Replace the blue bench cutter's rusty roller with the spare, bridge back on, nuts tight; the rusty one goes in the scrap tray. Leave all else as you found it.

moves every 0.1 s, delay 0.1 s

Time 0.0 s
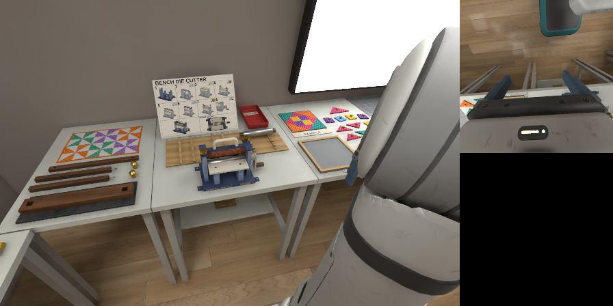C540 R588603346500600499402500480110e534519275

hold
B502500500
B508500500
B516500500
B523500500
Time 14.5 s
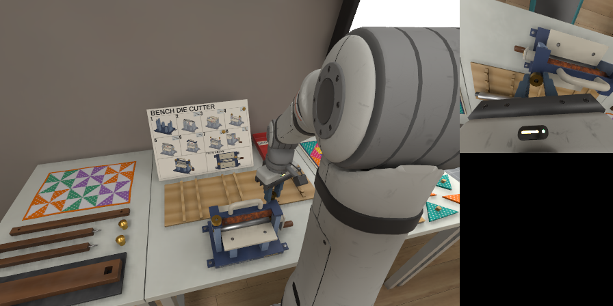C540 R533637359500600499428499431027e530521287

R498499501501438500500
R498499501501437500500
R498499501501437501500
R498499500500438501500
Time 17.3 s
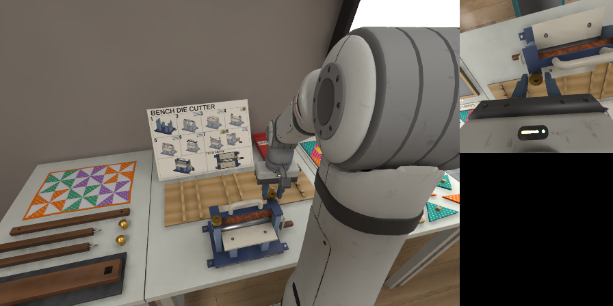C540 R533637360500600500400500503035e531520287

R500500500500562500500
R500500500500562500500
R500500500500562501500
R500499500500562501500
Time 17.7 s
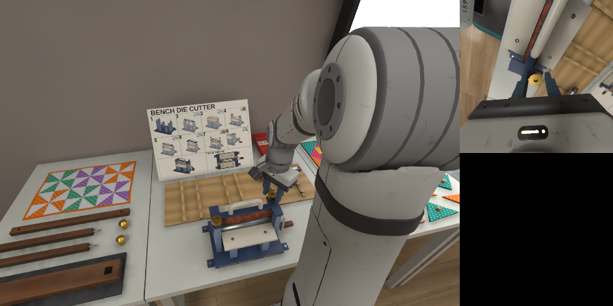C540 R533637359500600500449500586035e531520287

R500499500500563500500
R500500500500563500500
R500500500500562500500
R500500500500560501465
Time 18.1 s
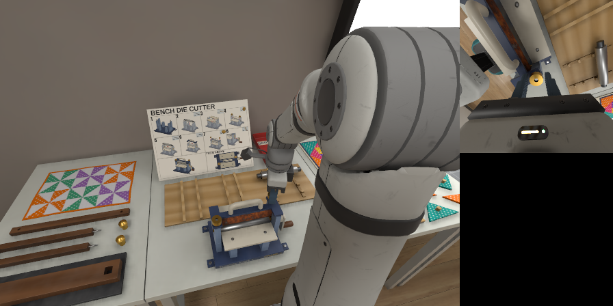C540 R533637360500600500536500593035e531520287

R500500500500553500500
R500500500500539500500
R500500500500508500500
R500500500500478500500
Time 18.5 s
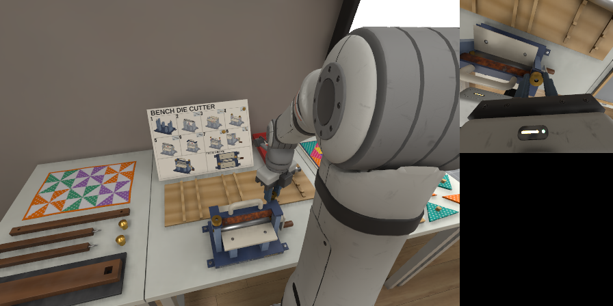C540 R533637360500600500584500554027e531520287

R500500500500455500500
R500500500500443500500
R500500500500439500500
R500500500500438500500
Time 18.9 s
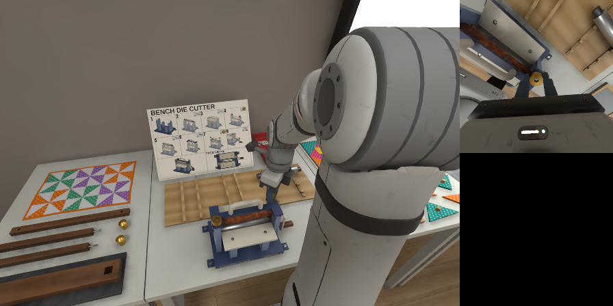C540 R533637360500600500545500589026e531520287

R500500500500438500500
R500500500500438500500
R500500501501438500500
R500500501501437500500
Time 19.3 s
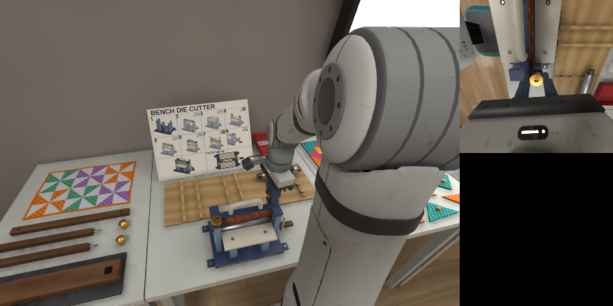C540 R533637359499600499459500591026e531520287

R500500501501437499500
R500500501501438500500
R500500501501438500500
R500500501501437500500
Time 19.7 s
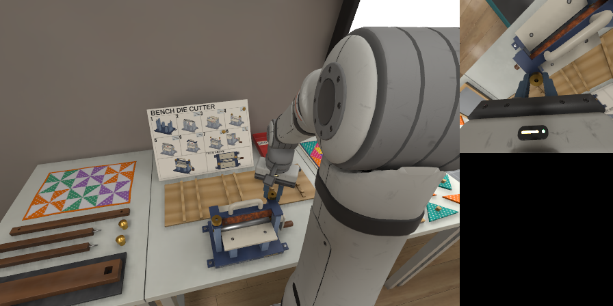C540 R533637359500600499401500514026e531520287

R499500501501437500500
R499500501501438500500
R499500501501438500500
R499499501501438500500
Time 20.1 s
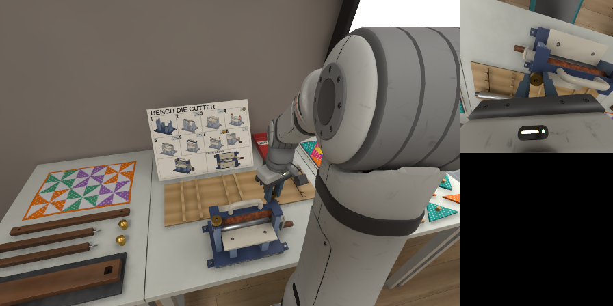C540 R533637359500600499421499439026e530520287

R499499501501438500500
R498499501501437500500
R498499501501437500500
R498499500501438500500
